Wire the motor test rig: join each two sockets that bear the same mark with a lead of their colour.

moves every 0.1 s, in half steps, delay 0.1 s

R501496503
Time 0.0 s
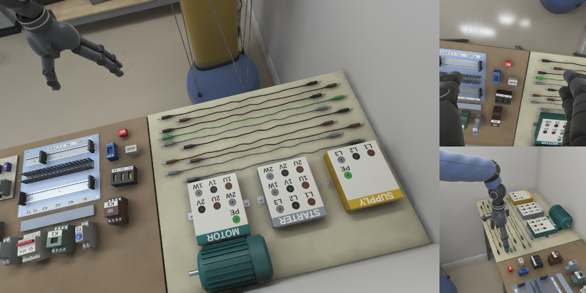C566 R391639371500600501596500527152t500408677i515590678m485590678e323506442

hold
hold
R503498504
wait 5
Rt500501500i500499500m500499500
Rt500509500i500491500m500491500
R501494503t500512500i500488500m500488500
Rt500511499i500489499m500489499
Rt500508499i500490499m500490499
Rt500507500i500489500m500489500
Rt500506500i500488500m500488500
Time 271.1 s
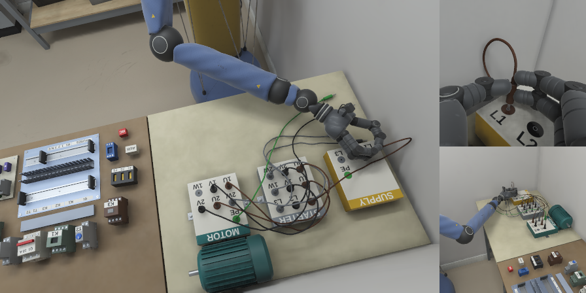C566 R604689331577504436437489423002t500487658i515511660m485512660e437669428

Rt500517489i500486492m500485492
Rt500519487i500485491m500483490
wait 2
R500506504
R498510504
R498514504501500503500e500496496
R498518504
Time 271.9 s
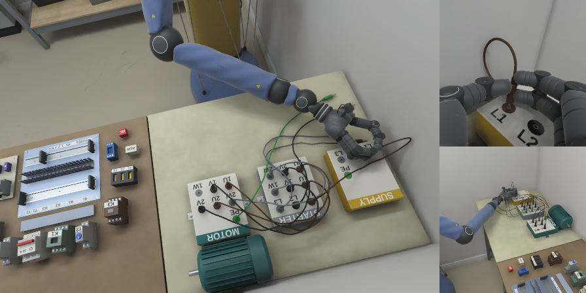C566 R604689331577504436437489423002t500487659i515511660m485512660e437670428

R498516504501500503500
R498522504
R498526504503500504500
R498530504
R498534504503500504500
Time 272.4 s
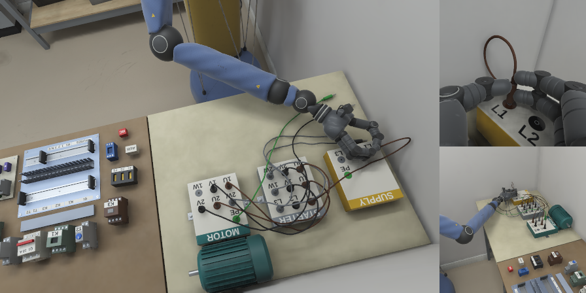C566 R604691331577505436437489423002t500487659i515511659m485512660e437669428

R498538504
R498536504
hold
hold
R501512503t500517488i500487493m500486491
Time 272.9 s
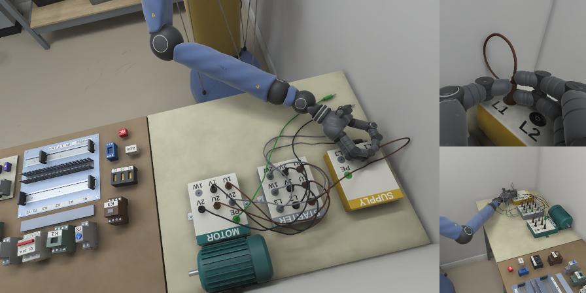C566 R603692331577506436437489423002t500487659i515511659m485512660e437670428

R502500501t500506494i500496497m500495495
R502496501t500494499i500507501m500507499
Rt500489501i500511502m500511500
Rt500489502i500513503m500512501
R497492505t500492501i500508501m500507501e497492494
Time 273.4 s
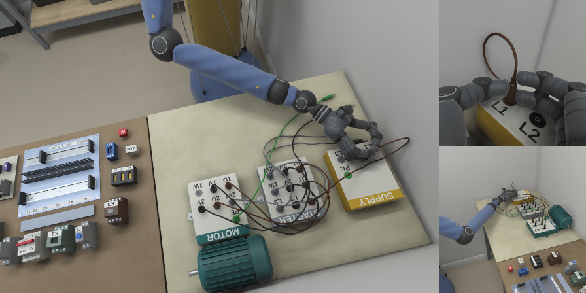C566 R604692331577508436437489423012t500482658i515516659m485516659e436670428

R483484518t500498500i500503500m500502500
R467474532
R455450541i500499500
R451418544499498502500e425488486
R461392538499496511500e430462466
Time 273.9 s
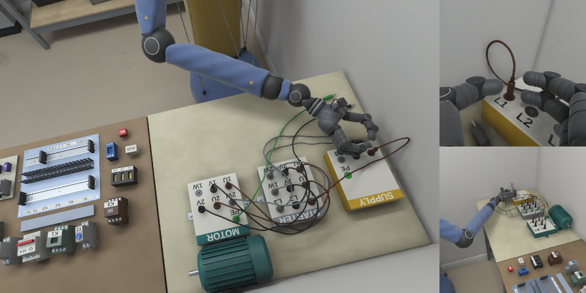C566 R597687336576508436437489423025t500475659i515523660m485523660e427670428

R472382530497492521500e440438447
R487396523494486540500e457412429
R497418519492480557500e475390416
R501444514487472566500e498378412
R502466513484466571500e518372417
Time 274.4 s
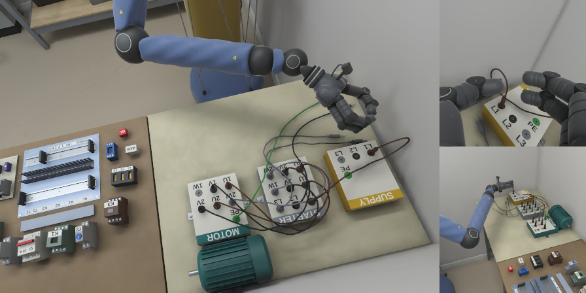C566 R590663344577525442449470419025t500476659i515523660m485523660e413653414

R502486513482460575500e540368424
R502494513481454576500e562362429
R503500511482448575500e579362439
R503506511483444573500e593366451
R503508511485440569500e607368463
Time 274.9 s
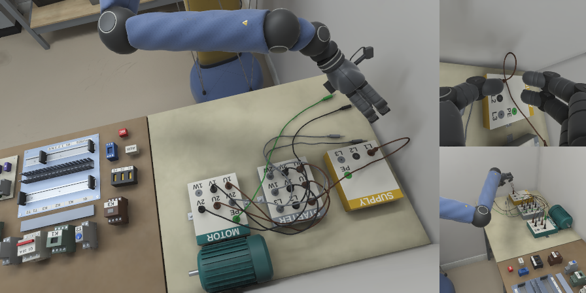C566 R590661347567563460509440420025t500476659i515522660m485523660e423621396

R503510511488436568500
R505510512489432565500
R506512515490428563500
R505516512495426559500
R505518512499426556500
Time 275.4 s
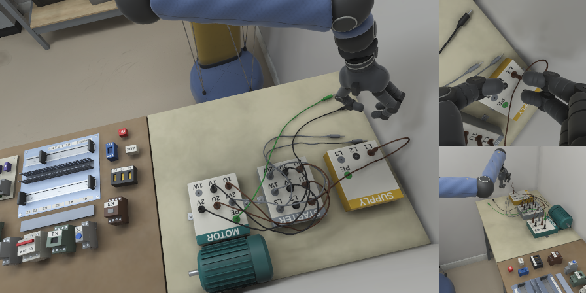C566 R589666350539590482579457455025t500476659i515522660m485523660e450592391

R505530507502432547500e660434545
R507546504504442539500e648446554
R504558500503452531500e645460564
R506568494503462524500e643482572
R507580488502474517500e630510578
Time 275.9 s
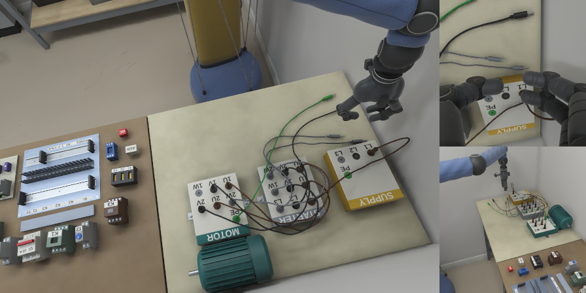C566 R589677351508600498599492509025t500476659i515522660m485523660e486576401

R505584487500486509500e601542565
R504562489498494504500e569550549
R499534493e541538534
R498518504
hold
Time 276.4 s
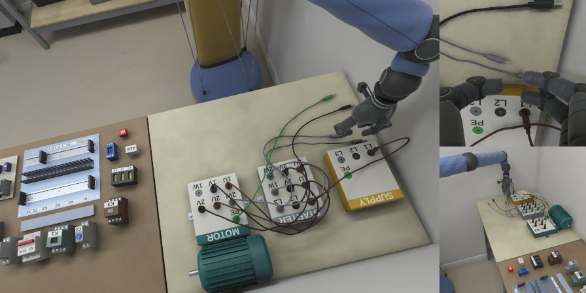C566 R591695348500600500598500522025t500476659i515522660m485523660e506581413

hold
hold
hold
hold
R493500505
hold
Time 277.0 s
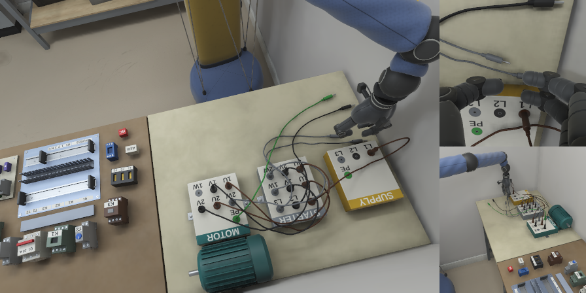C566 R591695347500600499598500521025t500476659i515522660m485523660e505581413

hold
hold
R500500504496500503500
R501504503490500506500
R501510503485500507500
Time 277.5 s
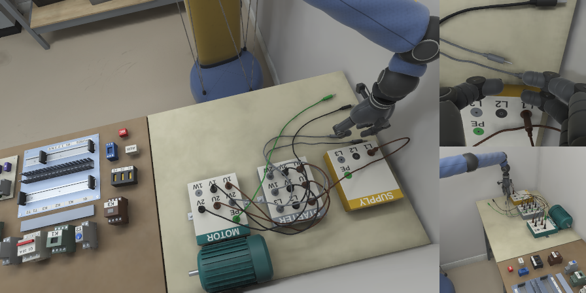C566 R590695347499600498598501521025t500476659i515522660m485523660e505581412

R500516500480500507500
R500526500482500508500
R500534500487500507500
R502538501
R500536500
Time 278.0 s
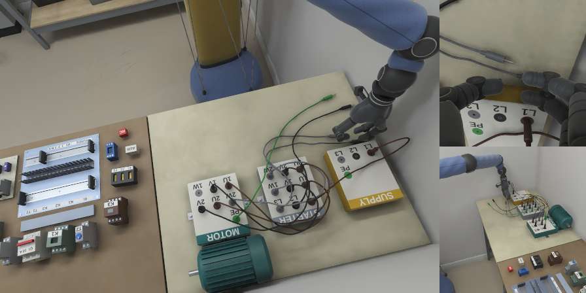C566 R590702346493599485597510521025t500476659i515522660m485523660e507583415

R499530502498500499500
R498524504
R497518505
R497512505
R496506511
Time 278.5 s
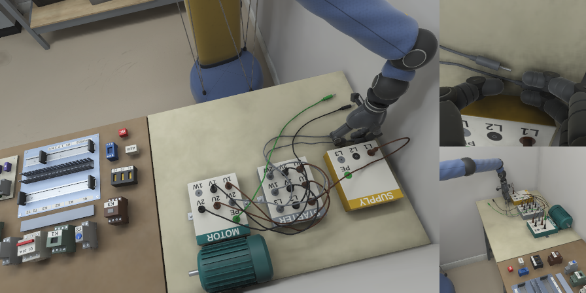C566 R591709346493598484597510521024t500476659i515522660m485523660e510590417

R494504519
R491500529
R489500537
R489500542i500502501m500500501
R489500542
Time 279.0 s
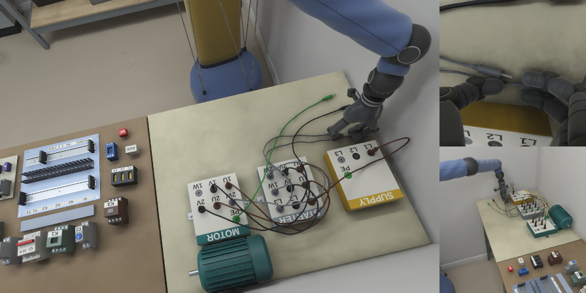C566 R589710351493598484597510520024t500476659i515522659m485522659e504588413

R489500542i500502502e486492488
R489500542m500501501
R490500543
R490500540
R491502534
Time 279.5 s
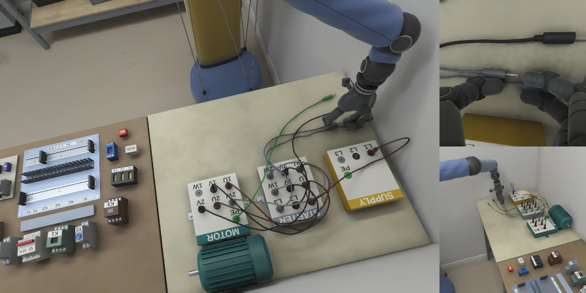C566 R586710361493598483597510521024t500476659i515522660m485522660e497584408

R495500527t500501499i500500501m500499500
R498492517t500501500
R500484509501496503500
R501470507503486504500
R503462511505472503500i500499499
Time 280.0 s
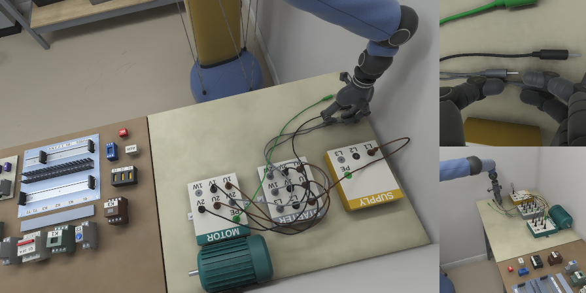C566 R585708365493598484597511523023t500477659i515522661m485522660e494582406

R507460517507448504500
R508466523511428506500
R511478529512416507500e515462506
R511486529512412507500
R513492530511408504500
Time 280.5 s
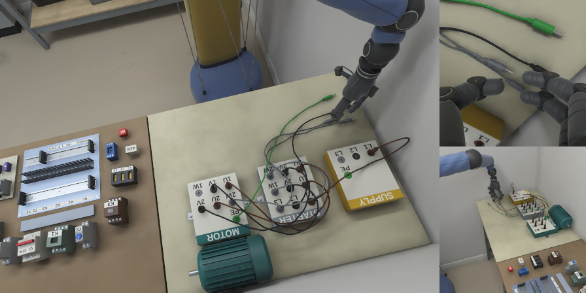C566 R587701370496599489568510573023t500477659i515522660m485522660e493572405

R512496527511408504500
R511500529511408501500
R511502529509410500500
R509504525507422499500e511496506
R507504520505440498500e505510503
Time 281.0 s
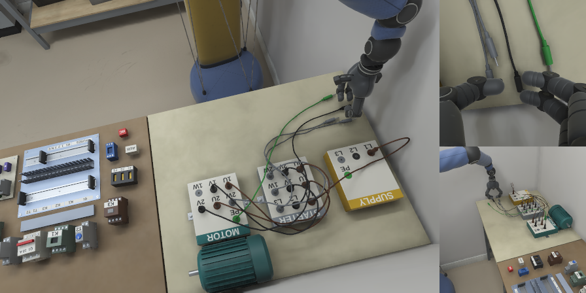C566 R591701377499600497492503600023t500477659i515522660m485522660e496565407

R503502511504466497500
hold
hold
hold
hold
hold
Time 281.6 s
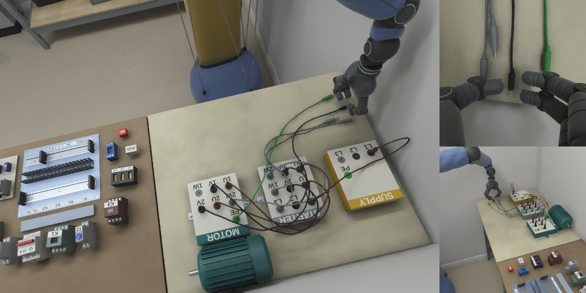C566 R591702379501600499472501596023t500477659i515522660m485522660e496565406

R502498501
hold
R502498501
hold
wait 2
R499506502494500499500
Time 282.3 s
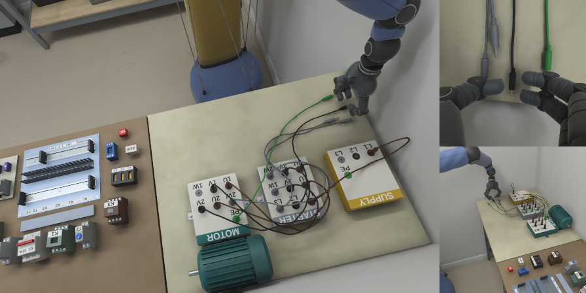C566 R592702379501600499472501596023t500477659i515522660m485522660e496565407

R499516502490500497500t500502498i500498499m500498499
R498524504486500497500t500503500i500497500m500497500
R498526504486500497500t500501500i500499500m500499500
R500526504t500503499i500498499m500498499
R499522502t500499500i500500501m500499500
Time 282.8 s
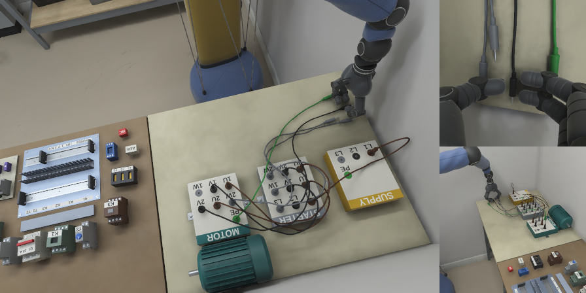C566 R591707378503599490472510595019t500479658i515520660m485520660e495566406

R501516503t500501499i500498499m500498499
R500512504t500502501i500498501m500498501
R498506508510498503500t500501500i500499500m500499500e507530504
R496504511519498506500t500501501i500499501e508546507
R498504508516500504500t500501500i500499500m500499500e508540507
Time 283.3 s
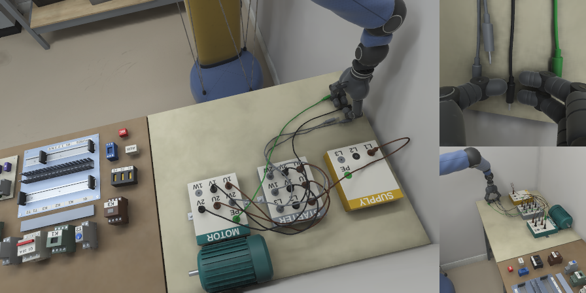C566 R591711379501600495471505596015t500480658i515518660m485517660e496571406

Ri500500501m500500501
Rt500504501i500496501m500496501
hold
Rt500504500i500496500m500495500
Rt500499500i500495500m500499500
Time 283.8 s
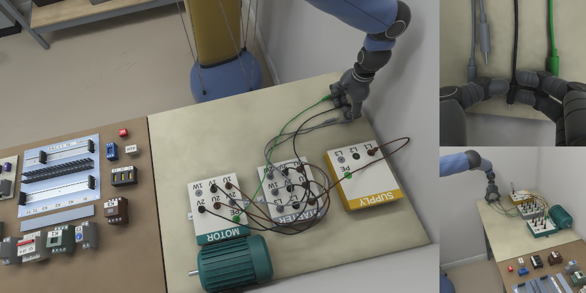C566 R591711380500600500471500596008t500484659i515514660m485514660e496574406

Rt500500499i500499500
Rt500502499i500499499m500498499
Rt500505498i500498499m500497499
Rt500505497m500496498
Rt500505498i500497499
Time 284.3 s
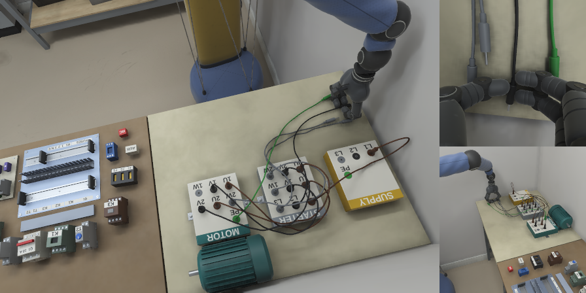C566 R591711380500600500471500596006t500484658i515512659m485513660e496575406

Ri500496499
Rm500496499
hold
hold
R496478503t500509495i500493496m500492496
R493452501t500516490i500488493m500487493
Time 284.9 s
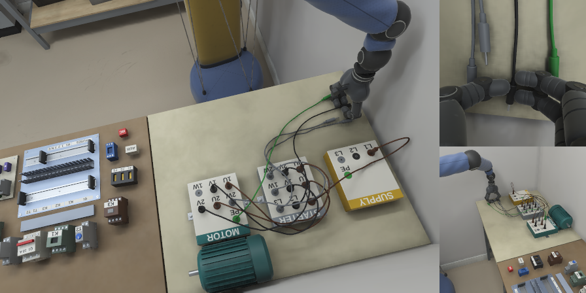C566 R591711380500600500471500596005t500485658i515512659m485513660e496575406

R489418499498504499500t500518488i500485491m500484491
R486394497499506497500t500515491i500488493m500487493
R482380495499510497500t500513493i500489495m500488494
R483376493497516496500t500515491i500487493m500487493
R486374492497528494500t500517490i500486493m500485492e453430486
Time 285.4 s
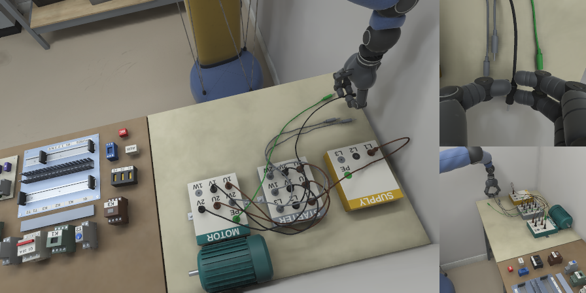C566 R588690379502600498475502597003t500486658i515511659m485512660e487560402

R484376487496538491500t500517489i500485492e447438485
R486388481495556484500t500515491i500487493m500486493e430458478
R490406476495572477500t500513492i500488494m500488494e421482473
R495438472497586469500t500511494i500490495m500489495e421510470
R499468472497590464500t500509495i500492496m500491496
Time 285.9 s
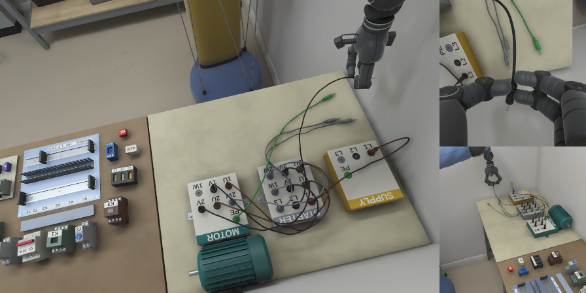C566 R584661374512599490518508598003t500487658i515511660m485512660e469546396

R500484470502592460500t500507496i500494497m500493496
R502488471504590455500t500505497i500496498m500495497
R503490470509588450500t500503499i500497499m500496498e419568476
R503490470513586448500e428568481
R503488470517582443500e425578484
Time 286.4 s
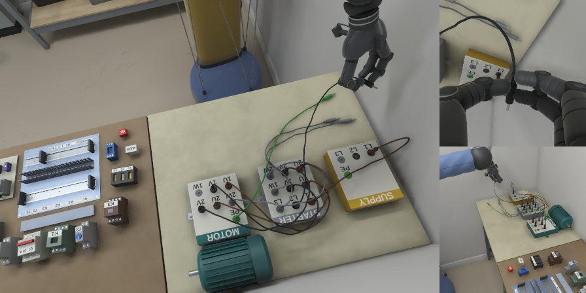C566 R585655366533590473583485553004t500486659i515512660m485512661e449557389

R503488470519580440500t500504498e425586486
R501490469521576436500e422598492
R501490469525572434500e424602497
R501492469529568431500e423614503
R502490467530564428500e425622511
